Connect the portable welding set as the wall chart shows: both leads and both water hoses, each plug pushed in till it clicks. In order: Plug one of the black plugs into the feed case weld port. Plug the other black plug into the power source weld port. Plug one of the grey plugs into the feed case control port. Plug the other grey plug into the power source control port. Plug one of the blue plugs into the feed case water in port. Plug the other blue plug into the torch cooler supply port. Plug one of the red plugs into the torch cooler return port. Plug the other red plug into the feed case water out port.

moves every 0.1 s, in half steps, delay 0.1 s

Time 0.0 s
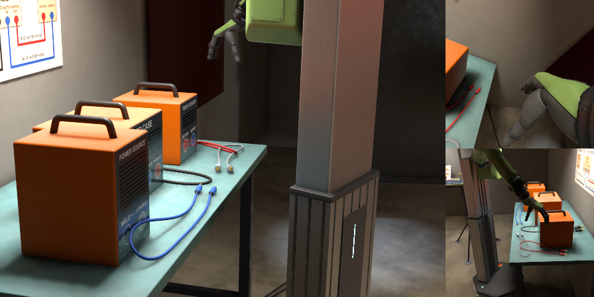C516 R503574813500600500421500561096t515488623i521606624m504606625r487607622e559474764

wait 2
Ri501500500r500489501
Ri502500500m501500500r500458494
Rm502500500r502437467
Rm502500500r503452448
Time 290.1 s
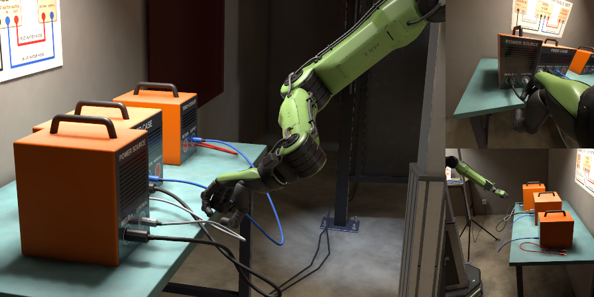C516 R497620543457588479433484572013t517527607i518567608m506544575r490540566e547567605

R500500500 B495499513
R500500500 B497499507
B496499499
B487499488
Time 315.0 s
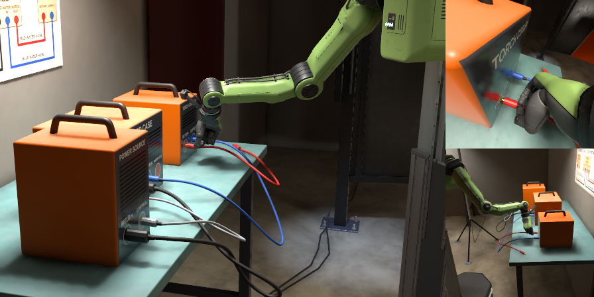C516 R483637736468595494533517593000t515536607i519554609m507545562r490543555e563579723

R475494501498498504500
hold
hold
hold
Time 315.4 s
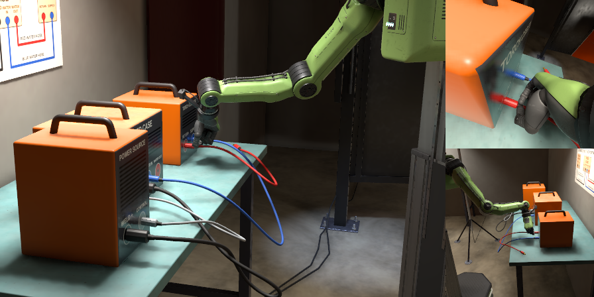C516 R482637736468595494533517593000t515536607i519554609m507545562r490543555e561579722

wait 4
R488496501
R495498502501500503500
R500498500502500501500
R504498497
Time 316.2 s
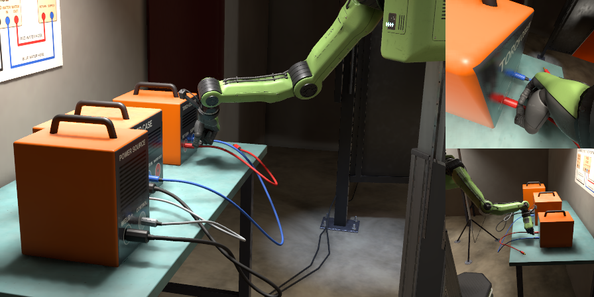C516 R482637736467594494533517593000t516536607i519554609m507545562r490543555e562579723

R504498497
hold
Rt503512493i503488492
Rt503514492i503487491
Ri503486491
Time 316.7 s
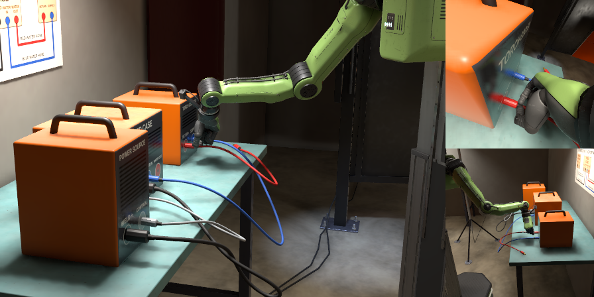C516 R482637736468594494533517593000t516536607i519554609m507545562r490543555e562579723

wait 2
R501498498
R498498499
Rt503513493i503488492
Rt503511494i502489493
Rt503513493i503488492
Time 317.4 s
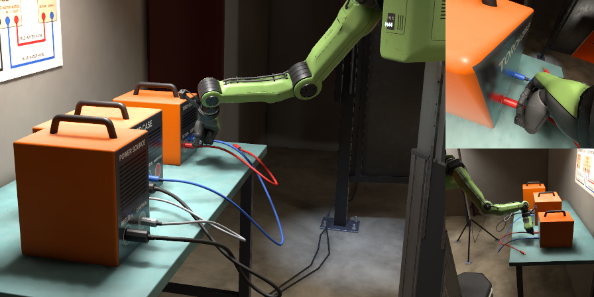C516 R482637737468594494533517593000t516536607i519554609m507545562r490543555e562579723

Rt503514492i503487491
Ri503486491
Rt503509495i502493494m500500503r500499502
Rt502499498i500505497m500499506r500499505
Rt501492500i498513499m500499506r500496507
